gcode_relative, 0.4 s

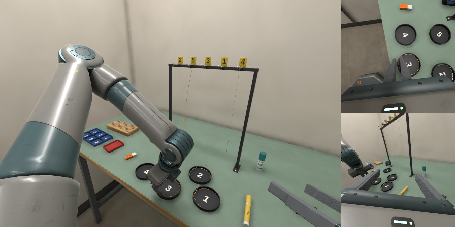R 534 -6 202, 54 83 -17, 76 -56 -32, 128. L 436 367 53, 11 42 -90, 99 -2 12, 15. Head 38 22. Camera 127 58 517, 73 58 -38, 62 -78 0

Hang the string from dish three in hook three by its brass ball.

T2 G91 G1 X0.5 Y2.8 Z-6.0
